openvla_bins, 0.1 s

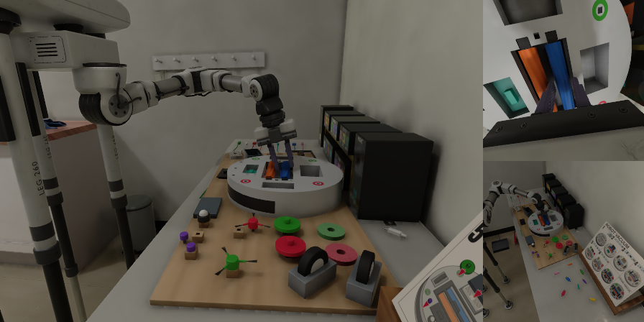R 124 9 789, 28 93 23, 95 -22 -24, 32. Base. Camera 339, -2 -96 -29

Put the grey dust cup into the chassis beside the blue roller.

126 119 129 128 127 128 74 128 128 128
